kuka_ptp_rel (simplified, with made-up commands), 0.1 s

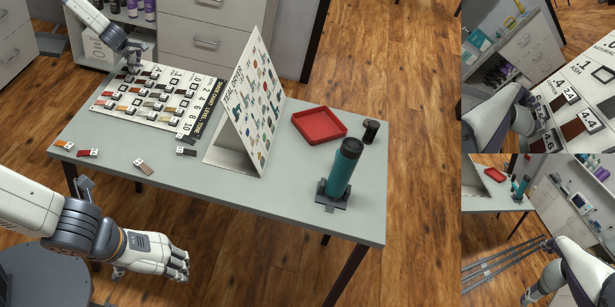R joints -4 141 -35 125 -22 1 152, 416 -452 1087, 0 0 -100, 100 0 0, 96, tips 15 -12 123, 21 106 124, 4 106 125, -13 107 122, -28 104 102. L joints 78 69 -120 91 36 -55 115, 497 530 828, 1 0 -100, -52 -86 -1, 10, tips 14 -30 124, 16 -66 125, 7 -45 63, -10 -43 56, -22 -42 51. Torso joints 770. Base. Camera 389 -856 1827, 25 64 -72, 96 -27 9

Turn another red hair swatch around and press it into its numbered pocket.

R: PTP_REL {A1 0.17, A2 -0.12, A3 -0.17, A4 0.01, A5 -0.08, A6 0.03, A7 -0.08}
L: PTP_REL {A1 0.16, A2 0.17, A3 0.08, A4 0.30, A5 0.00, A6 -0.25, A7 -0.11}
L: GRIP(10.8)
L: SET_thumb({thumb_x -0.8, thumb_y 4.7, thumb_z 0.8})
L: SET_index({index_x -0.6, index_y -5.3, index_z 0.7})
